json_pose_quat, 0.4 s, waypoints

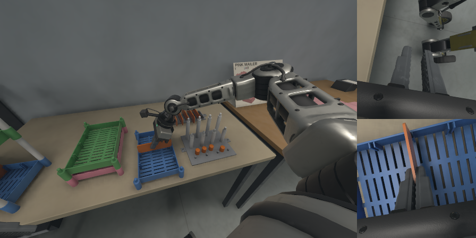R 463 -120 70, 12 46 -88, 97 -26 0, 2. L 298 190 155, -15 -55 -82, -96 27 0, 16. Base. Head -30 37. Camera 115 -44 469, 69 -40 -61, -50 -86 0
{"right": {"position": [0.463, -0.120, 0.070], "rotation": [0.148, -0.769, -0.592, -0.192], "gripper": 0.002}, "left": {"position": [0.298, 0.190, 0.155], "rotation": [0.238, 0.578, -0.759, 0.183], "gripper": 0.016}, "base": [0.000, 0.000, 0.000], "head": [-0.527, 0.650]}

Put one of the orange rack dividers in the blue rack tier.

{"right": {"position": [0.463, -0.120, 0.051], "gripper": 0.000}, "left": {"rotation": [0.237, 0.581, -0.757, 0.184]}}
